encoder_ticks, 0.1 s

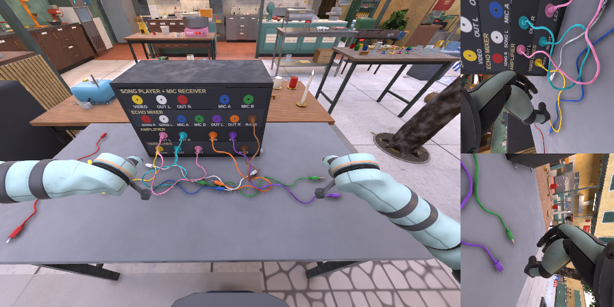R joints 34 58 -20 132 68 -134 79, 474 -334 118, 7 -53 -84, 100 4 6, 14, tips 14 21 91, 14 58 92, 5 37 62. L joints 81 83 -81 135 69 -106 100, 472 319 116, 7 52 -85, -100 5 -5, 13, tips 15 -21 91, 14 -58 91, 6 -36 62. Torso joints 198. Base. Head 0 35. Camera 176 1 519, 70 0 -71, 0 -100 0
2435,2710,1823,3553,2821,529,2945,14,14,21,91,14,58,92,5,37,62,2972,2990,1127,3582,2838,838,3184,13,15,-21,91,14,-58,91,6,-36,62,198,0,0,2048,2048,2445

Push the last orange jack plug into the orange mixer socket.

2435,2710,1823,3553,2821,530,2944,14,14,21,91,15,58,91,5,37,62,2988,2907,1125,3595,2869,763,3237,6,15,-26,91,14,-53,91,6,-36,62,198,0,0,2048,2047,2445
